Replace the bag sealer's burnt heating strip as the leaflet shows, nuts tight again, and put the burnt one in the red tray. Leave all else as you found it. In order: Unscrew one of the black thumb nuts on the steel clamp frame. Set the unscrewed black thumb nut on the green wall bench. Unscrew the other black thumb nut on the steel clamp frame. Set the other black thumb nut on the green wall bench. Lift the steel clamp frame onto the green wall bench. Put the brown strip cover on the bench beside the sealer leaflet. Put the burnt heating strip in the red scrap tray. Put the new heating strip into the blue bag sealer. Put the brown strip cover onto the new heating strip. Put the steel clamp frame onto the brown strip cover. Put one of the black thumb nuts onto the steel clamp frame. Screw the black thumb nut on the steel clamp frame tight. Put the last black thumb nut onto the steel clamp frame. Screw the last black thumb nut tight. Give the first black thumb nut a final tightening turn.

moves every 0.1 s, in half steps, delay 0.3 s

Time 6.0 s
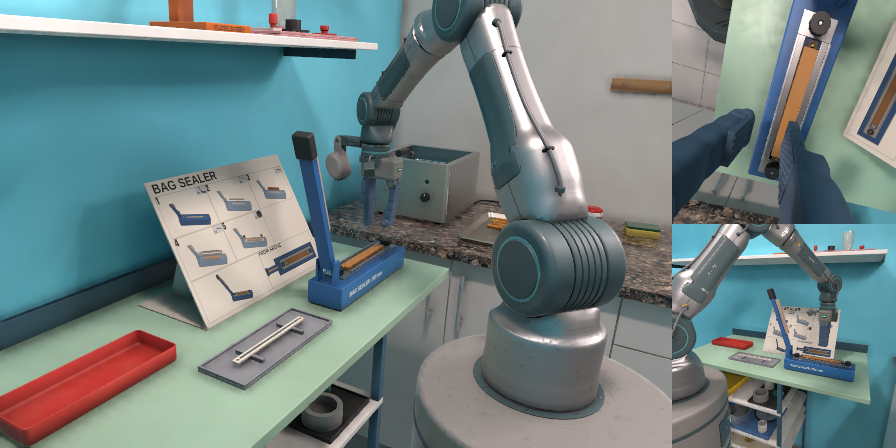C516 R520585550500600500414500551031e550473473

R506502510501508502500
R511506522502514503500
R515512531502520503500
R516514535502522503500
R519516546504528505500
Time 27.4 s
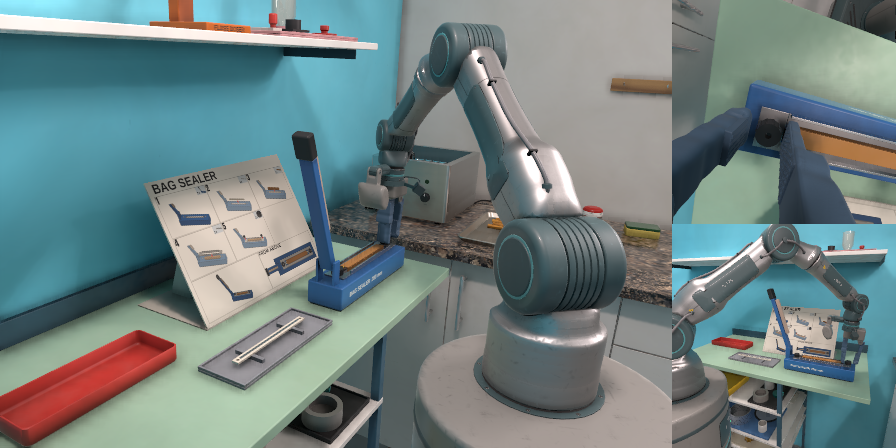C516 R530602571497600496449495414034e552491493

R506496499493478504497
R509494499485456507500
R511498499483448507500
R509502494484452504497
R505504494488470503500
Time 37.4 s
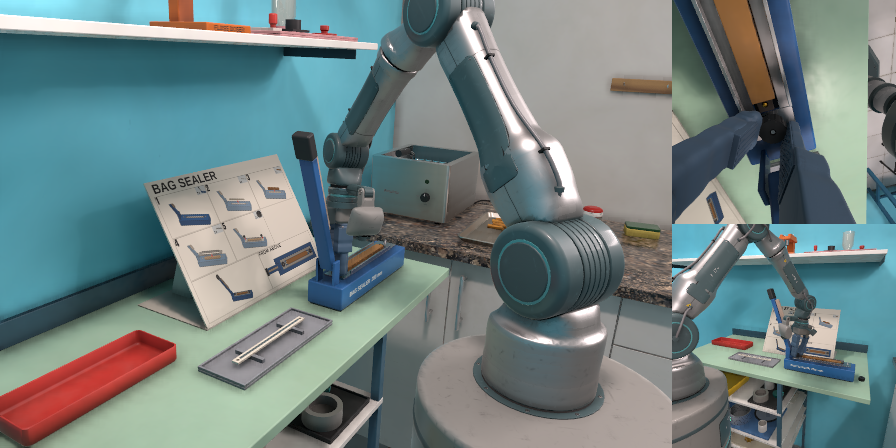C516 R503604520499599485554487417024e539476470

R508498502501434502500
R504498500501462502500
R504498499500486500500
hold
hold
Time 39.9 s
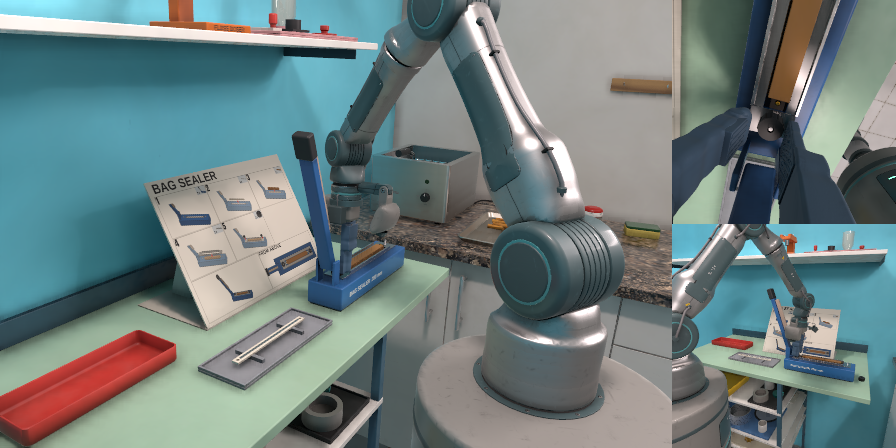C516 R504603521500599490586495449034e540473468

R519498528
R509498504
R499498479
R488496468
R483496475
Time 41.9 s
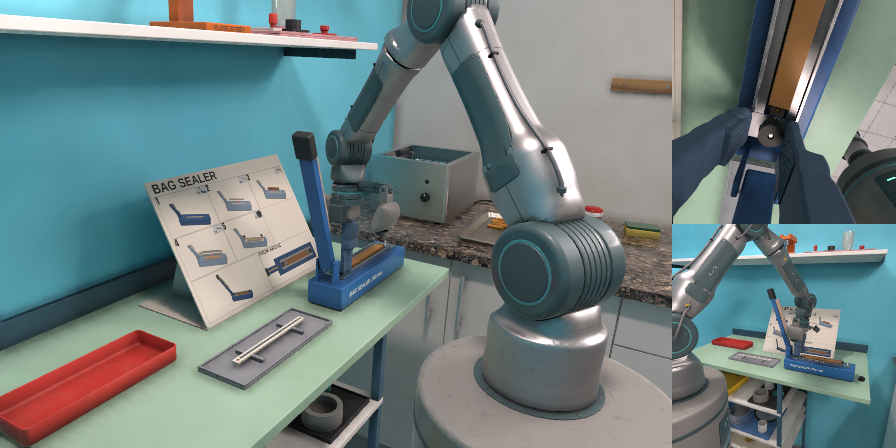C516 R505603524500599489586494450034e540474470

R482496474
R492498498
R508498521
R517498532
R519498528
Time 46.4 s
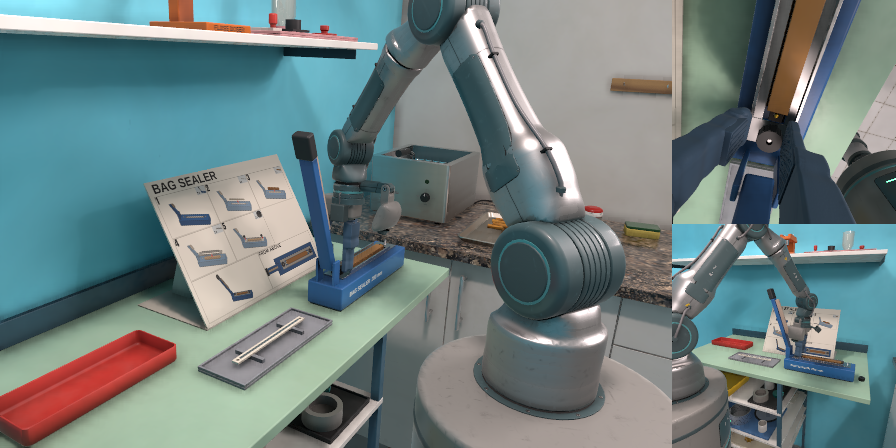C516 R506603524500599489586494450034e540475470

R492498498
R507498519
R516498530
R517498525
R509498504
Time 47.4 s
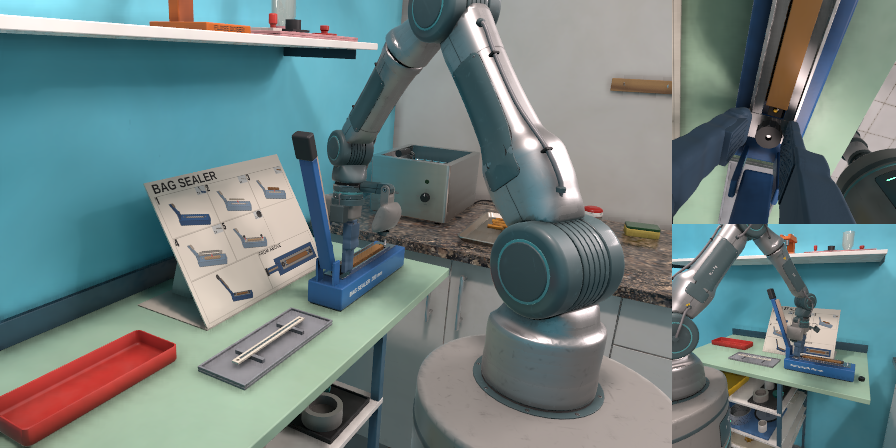C516 R505603522500599490586495449034e540474469

R516498530
R517498525
R509498504
R500498481
R489496469
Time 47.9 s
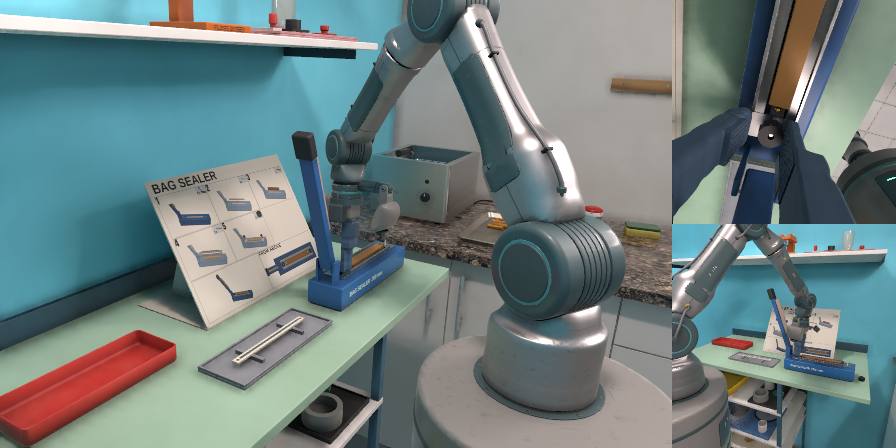C516 R505603524500599489586494450034e540474469

R484496477
R492496498
R506498517
R516498530
R518498526
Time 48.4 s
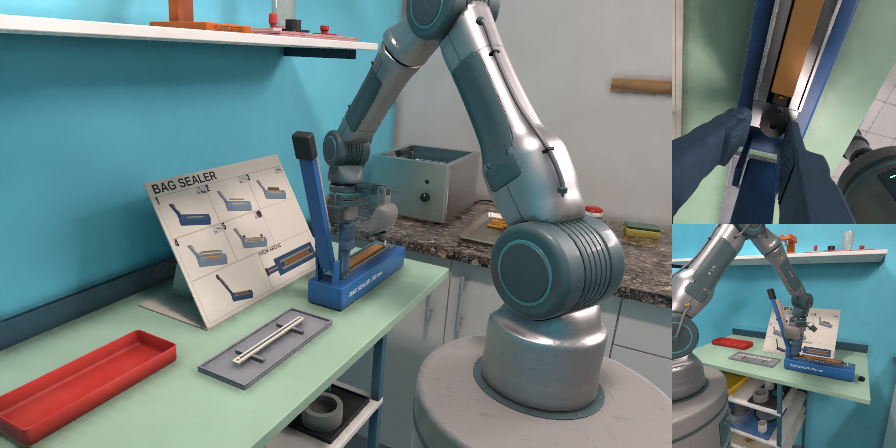C516 R503603520500599490586495450034e539473468

R509498504
R500498481
R489496469
R483494475
R492496498
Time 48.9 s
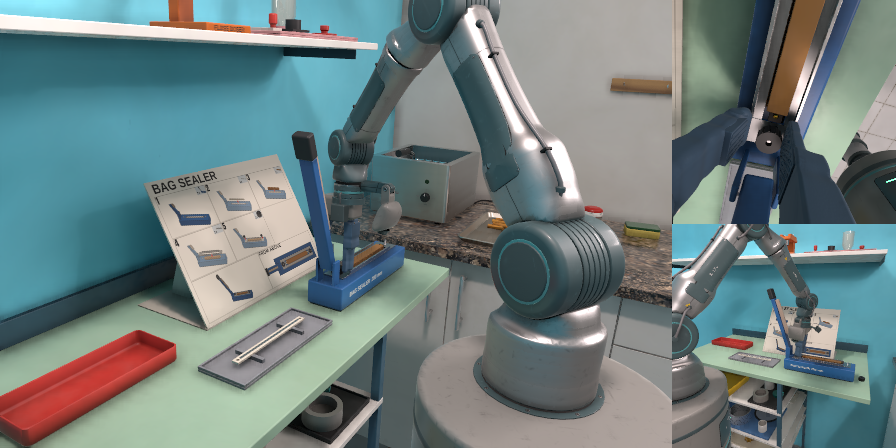C516 R506603525500599489586495450034e540474470

R506498517
R516498530
R518498526
R510498505
R500498481
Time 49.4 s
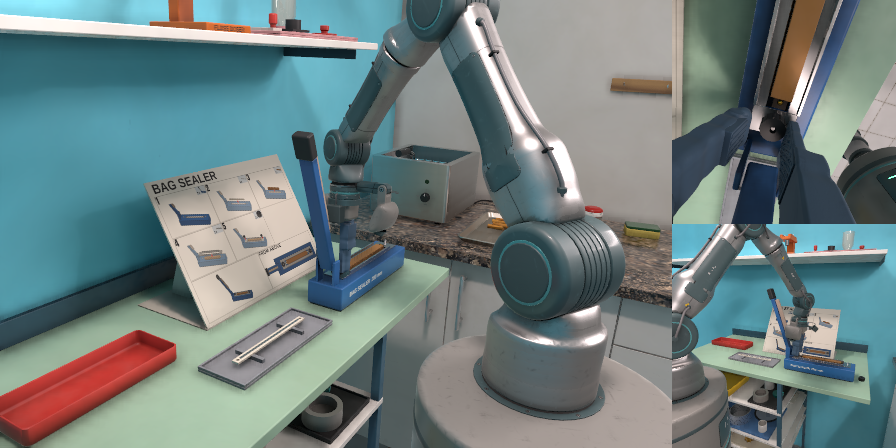C516 R504602522500599489586494449034e540474468

R489496469
R483496475
R492498498
R506498517
R515498528
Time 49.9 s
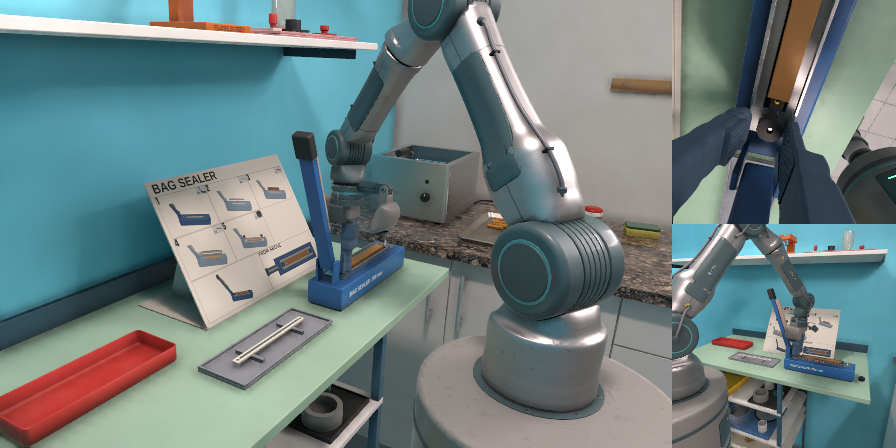C516 R504602521500599490586495450034e540473468

R518498526
R510498505
R499498482
R489496469
R483496475
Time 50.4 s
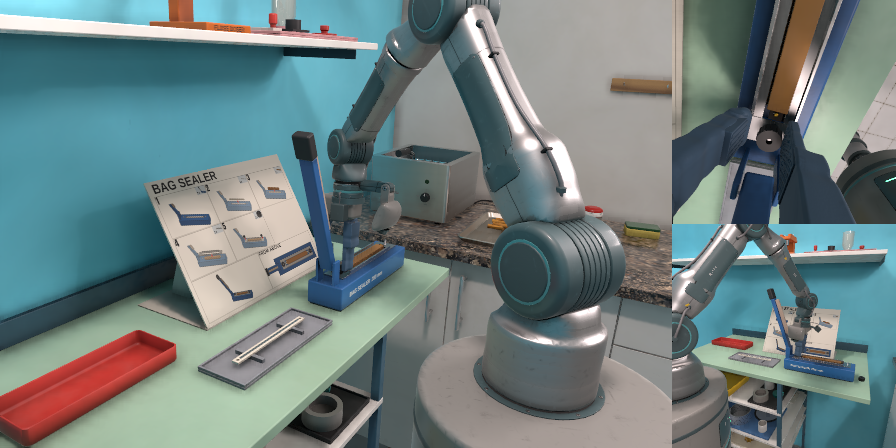C516 R506602525500599489586494450034e540475470

R492496498
R506498517
R518498529
R518498526
R510498505
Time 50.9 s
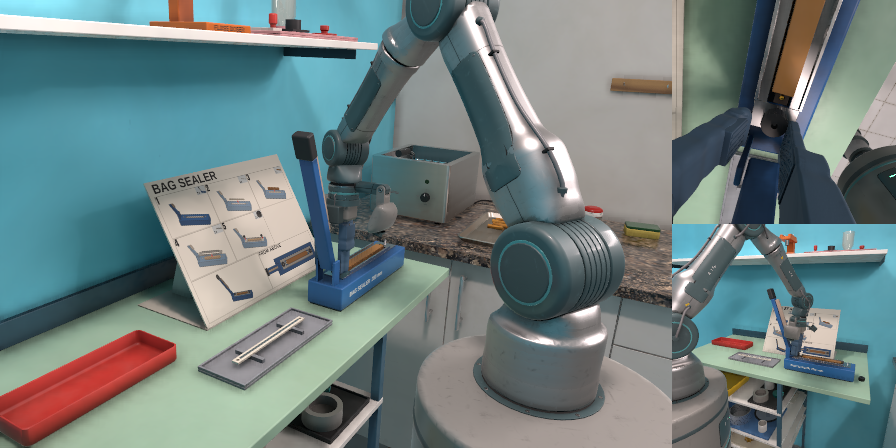C516 R504602521501599490586494449034e539473468

R499496482
R489496469
R483496475
R492498498
R507498519
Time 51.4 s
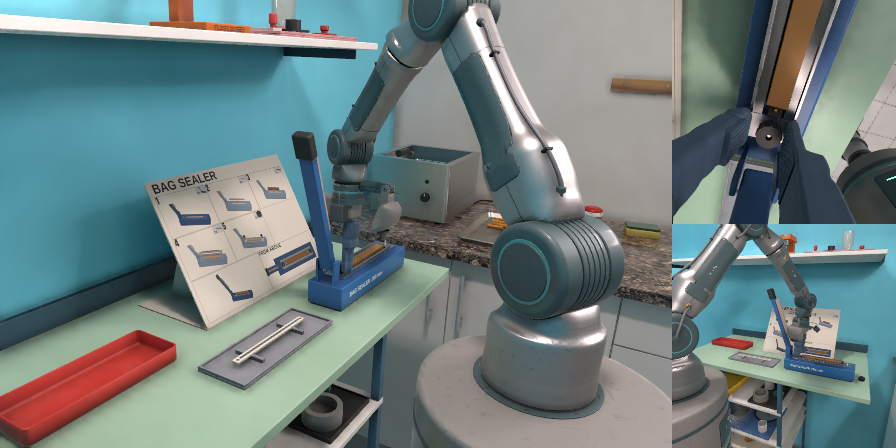C516 R505602522500599490586495449034e540474469

R516498530
R518498526
R509498504
R499498479
R489496469
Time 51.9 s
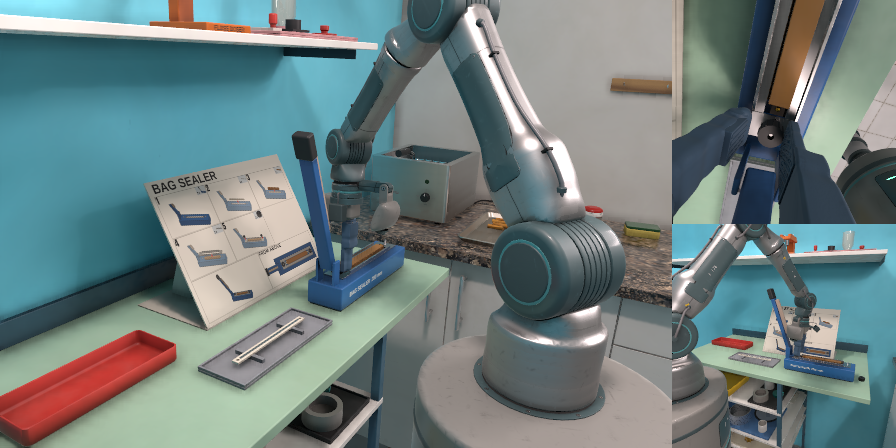C516 R505602524500599489586494450034e540474469

R484496477
R492496498
R506498517
R517498527
R517498525
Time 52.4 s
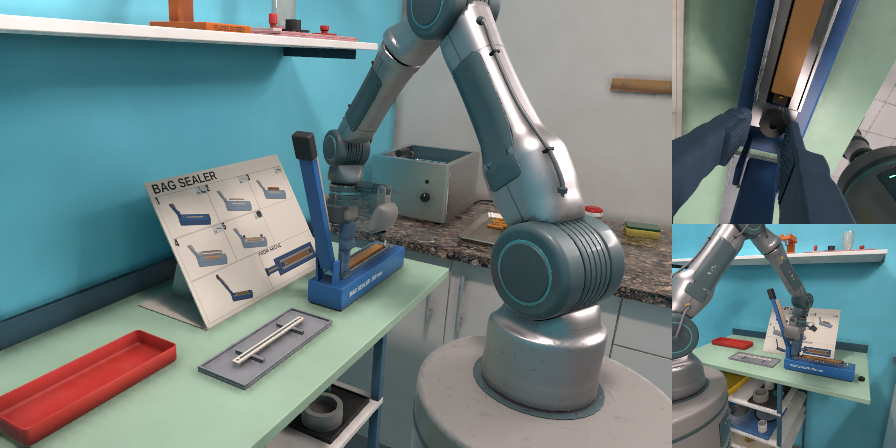C516 R504602520500599490586495450034e540473468

R510498501
R502498480
R499496479
R501496490
hold
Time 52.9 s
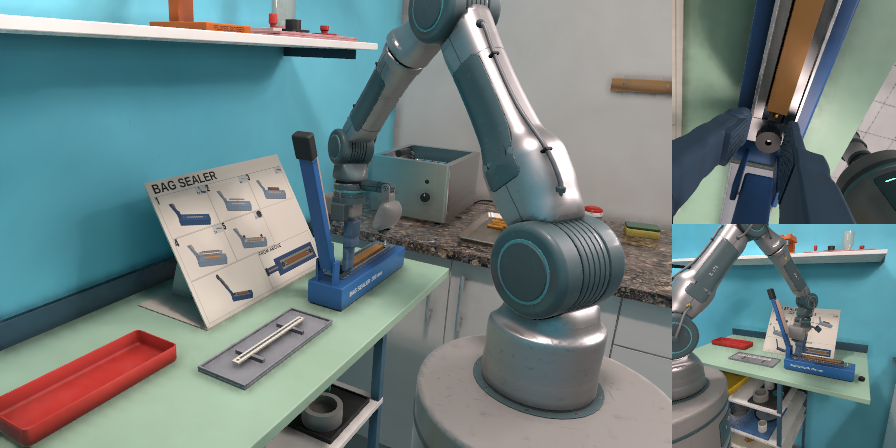C516 R506602525500599489586495450034e541474470

hold
R495496491496540498497
R487496487494582494500
R483500488492598493500
R484504491493590496494
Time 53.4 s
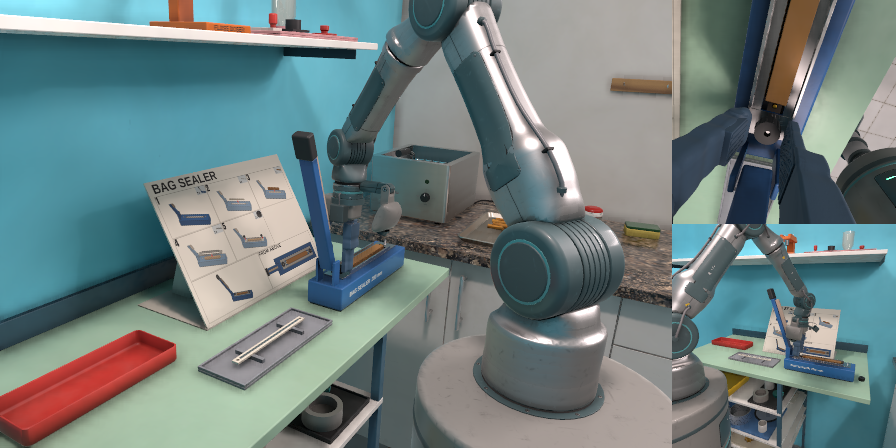C516 R505602522500599490585494447034e540473468

R491504495494556499500
R498502499498520499491
R502500501500498500500
R504500499500484500500
R509500499499446502500
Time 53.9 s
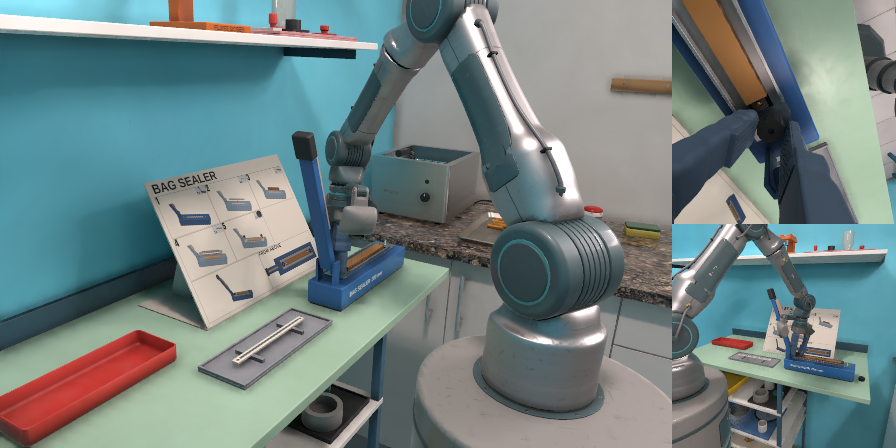C516 R502603520496599486531488406025e540474469

R513500500501408503500
R516500504502388501500
R515500507501388498500
R512500505502410499500
R506500503502436499500
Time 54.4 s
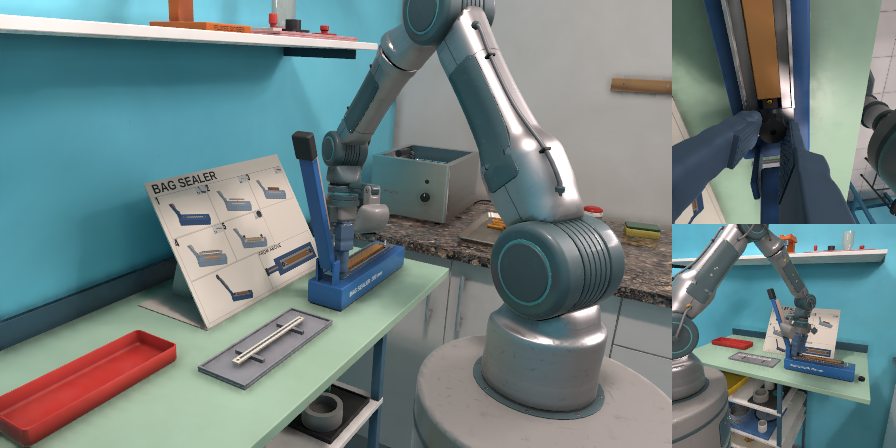C516 R503603521502599485570488430024e539475470

R504496500500466500500
R504492499500486500500
hold
hold
R502496498
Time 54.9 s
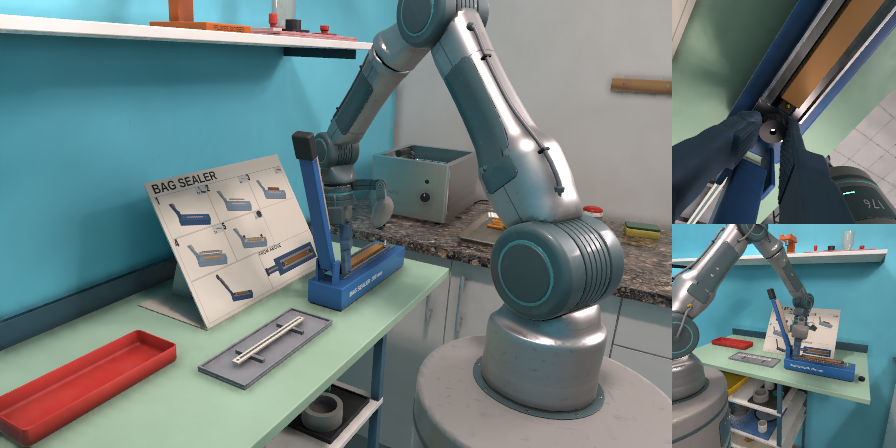C516 R505603522511599489597487481024e536476470

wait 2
R502488498
R502478500
R504472501
R511470506500502500500
R526472515500504500500
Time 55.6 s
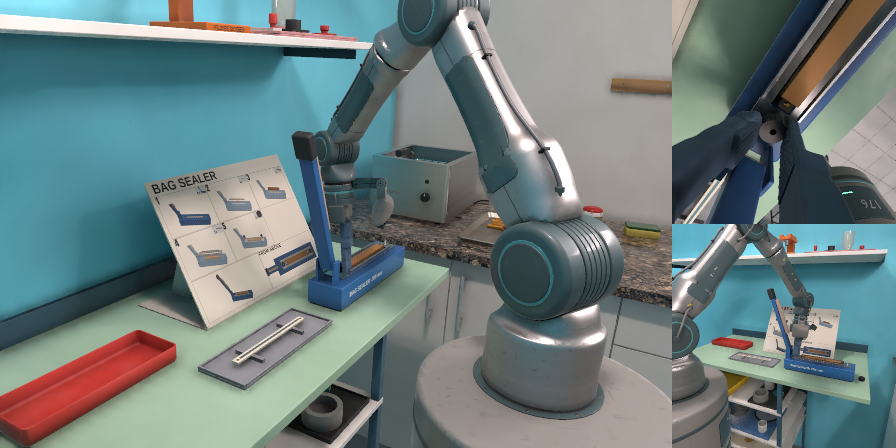C516 R505602522511599489598488482024e537475469

R539478529500508500500
R556486541500510500500
R568492552500512500500
R579496560500514500500
R587498567502516499500
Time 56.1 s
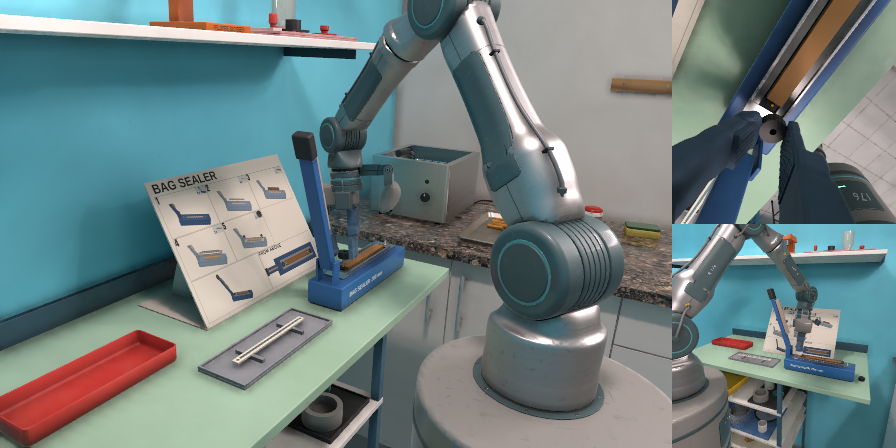C516 R509595526510599489597488479024e541473468

R593498571502516499500
R595496573502516499500
R594498573501516497500
R593498574501516497500
R595500574502516499500
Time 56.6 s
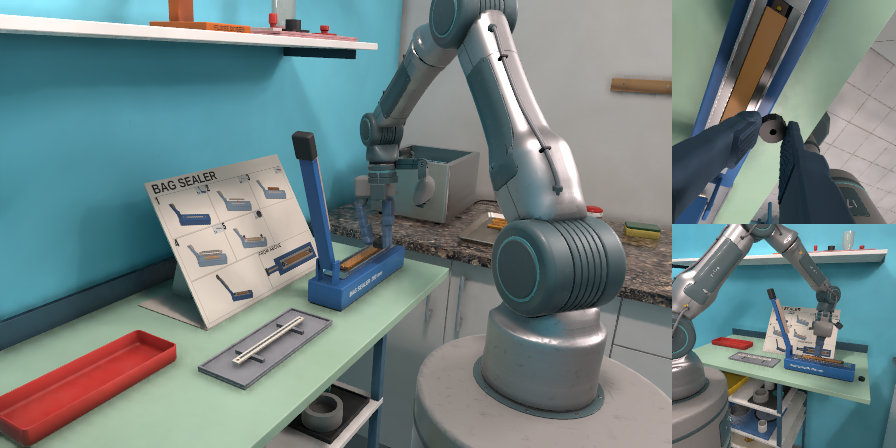C516 R530595543508599487593488466024e550476477

R591508569502516499500
R570536551502512499500
R544564533502508499500
R518576515
R504570502
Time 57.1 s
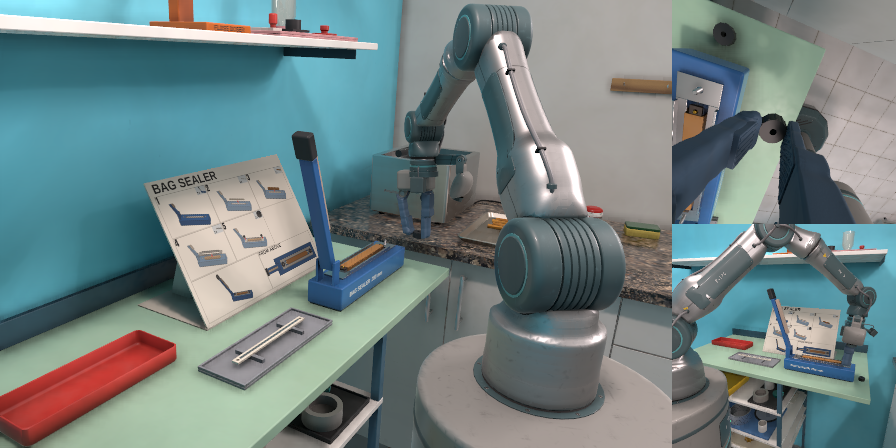C516 R555595563506599486587488453024e562485489

R500554496
R500540496
R501530497
R501522497
R499516498
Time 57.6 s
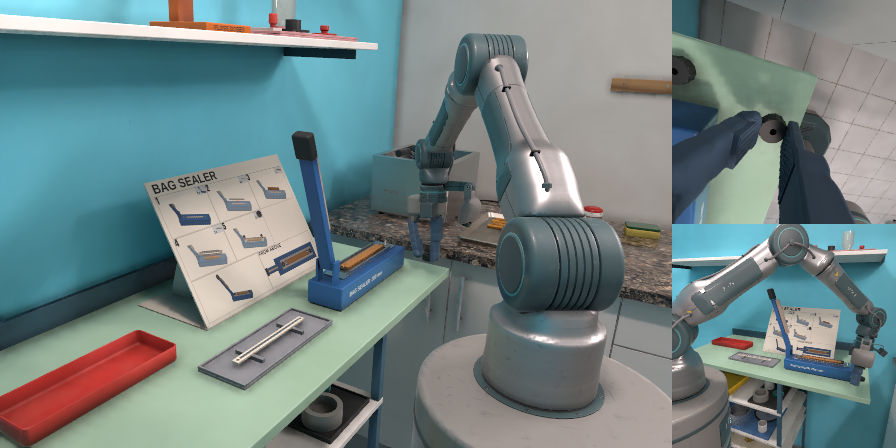C516 R561612567506599486585488450024e564495498

R501512497
R501506497
hold
hold
R501500497500500500510
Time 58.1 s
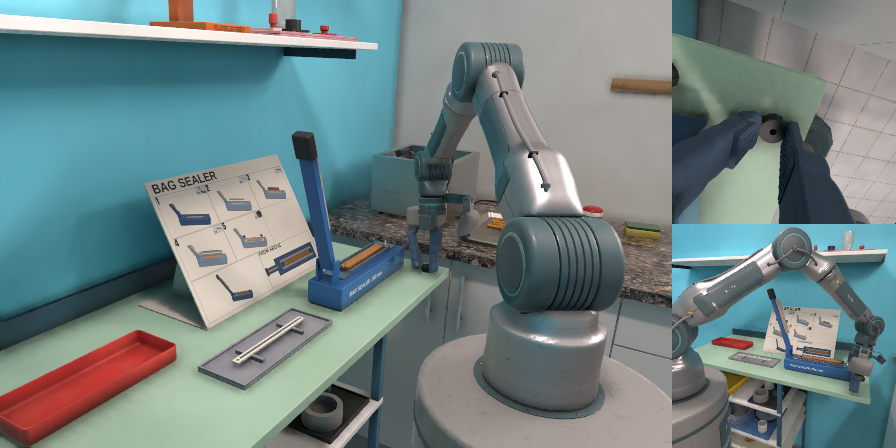C516 R561619567506599486586488450024e564498500

R502500496500500500506
hold
hold
hold
hold
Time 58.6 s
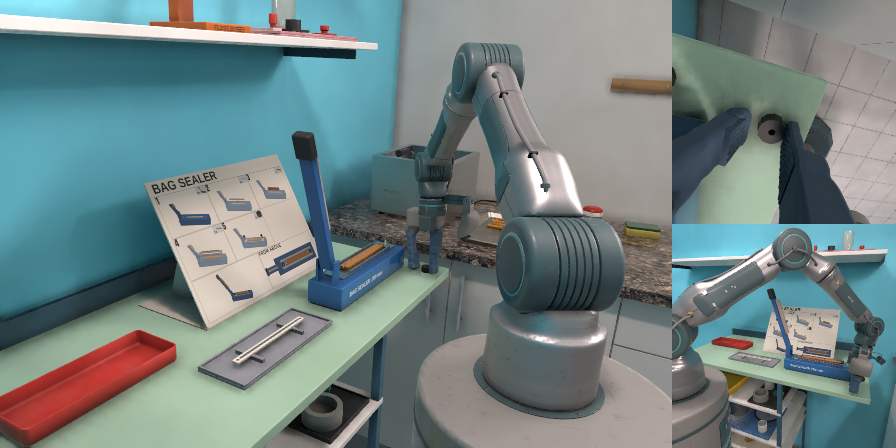C516 R561620567506599486586488450034e564498500

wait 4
R499498498
hold
hold
hold
R501482497
R501466497
R501454497
R501448497
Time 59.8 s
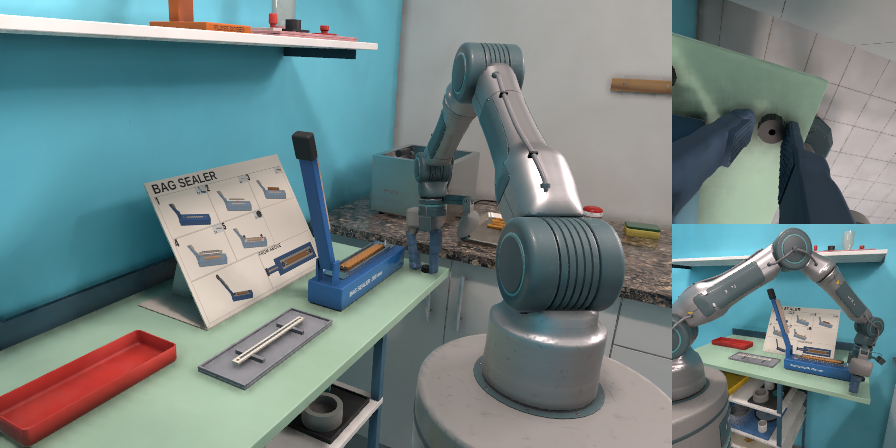C516 R561620567506599486586488450030e564498500

R500432500
R494420494500500500523
R466426479503500501500
R432444462505500501500
R408470449505500501500
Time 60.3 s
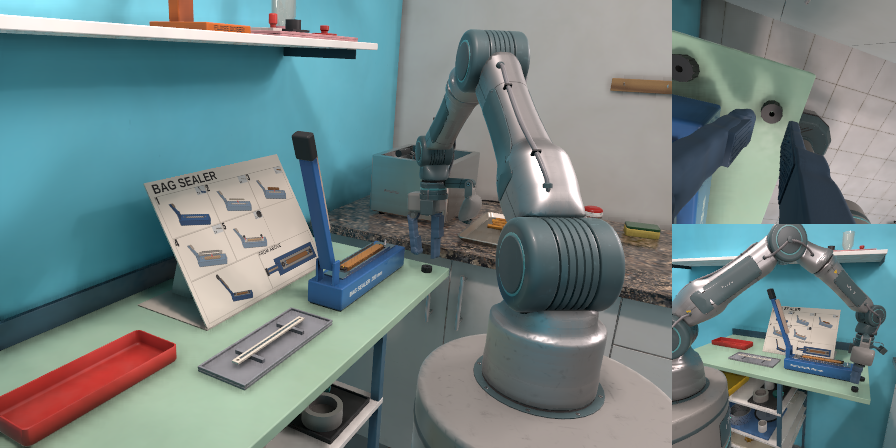C516 R561608567506599487586488450030e564492496

R400488444507500500500
R406498445507498500500
R416498450505498501500
R433498459504500502500
R446496467504500502500
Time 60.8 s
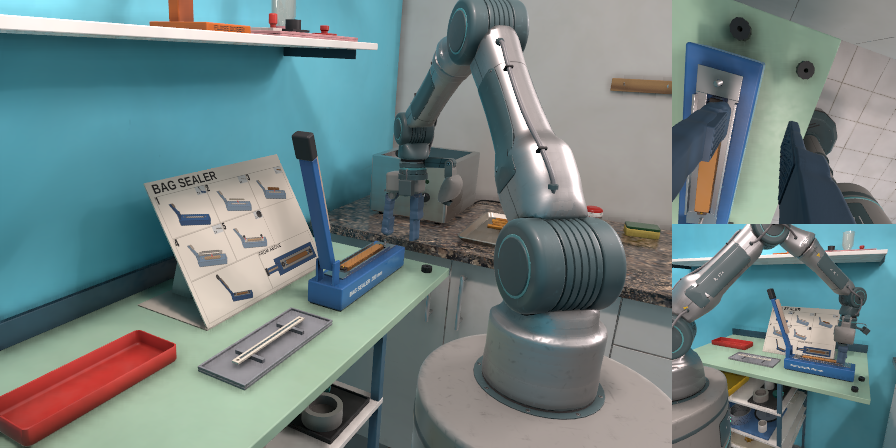C516 R543596557506600492586491449053e556481484

R456498473504500502500
R465498477
R482498485501500502500
R495496496
hold
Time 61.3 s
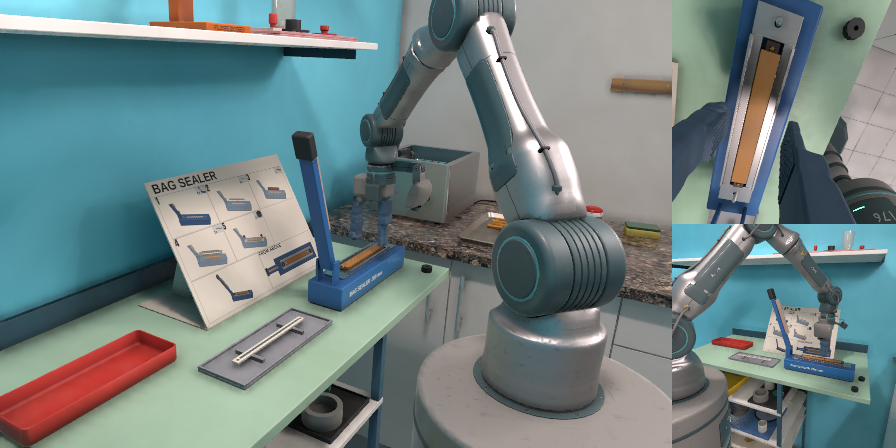C516 R526596548505600496586494450053e549477477

hold
hold
hold
R502508496
R502520496
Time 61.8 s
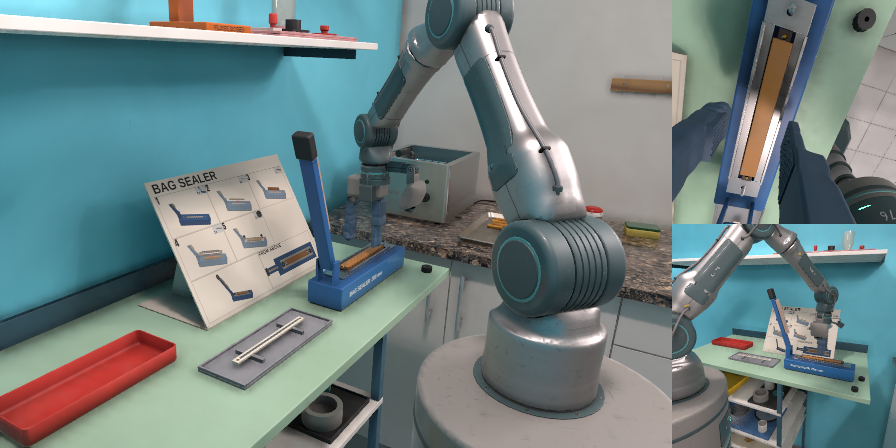C516 R522596546505600497586495449053e548476476

R502526496
R503524498
R503522498
R503520498
R503516498
R501512497
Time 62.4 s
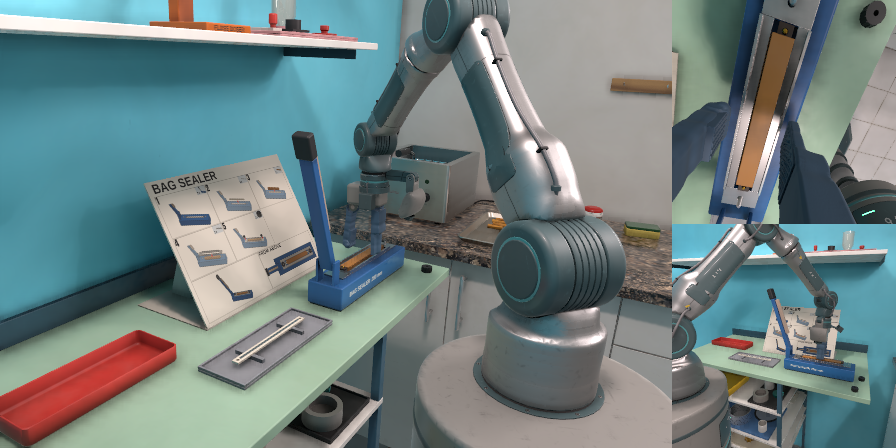C516 R522600546505600497586495449053e547478478

R501506497
R499502498
R500500500
R502498499500500500488
hold
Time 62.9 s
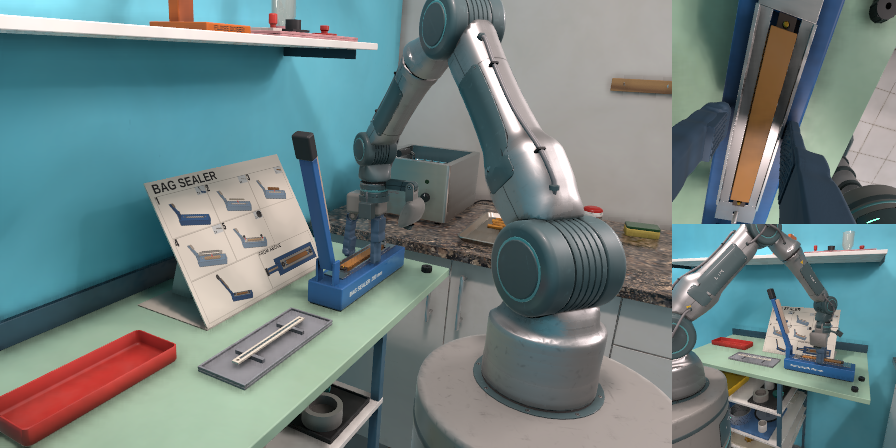C516 R522606546504600497586495449053e546480480

hold
R501498497
hold
R501498497500500500494
hold
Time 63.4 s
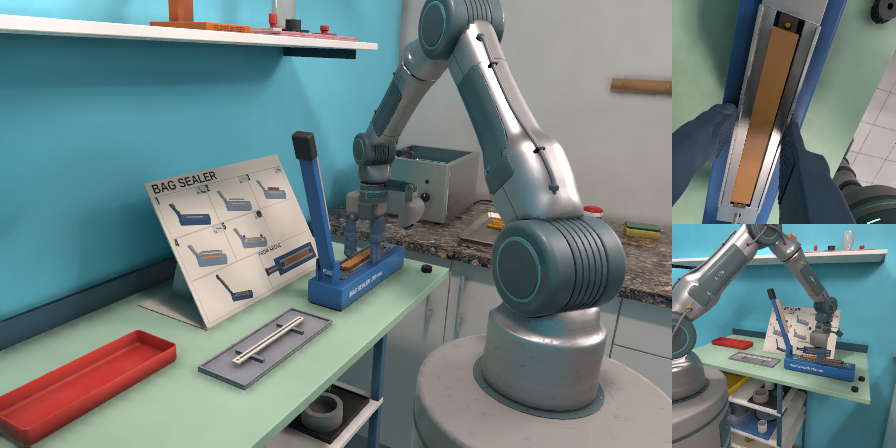C516 R522606546505600497586495449047e546480480

hold
R501488497
R501478497
R501468497
R502464496
R509456495
R519450489
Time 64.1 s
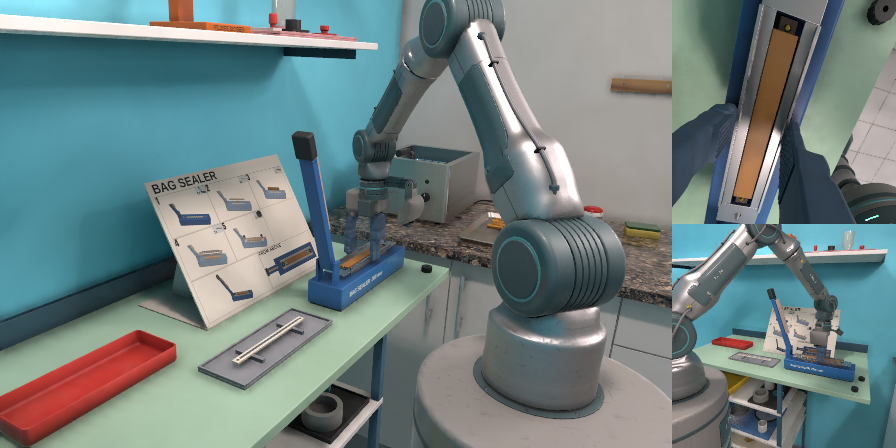C516 R522604546505600497586494449047e546480479

R544456476
R567470460
R582492451
R584516450
R562550463
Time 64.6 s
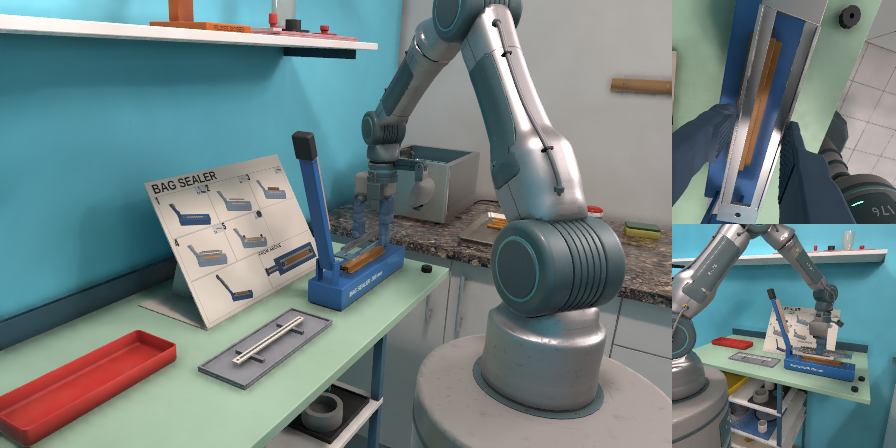C516 R528593543505600497586495450047e550474473

R533576481
R510582494
R502570496502500499500
R502552496
R502538496
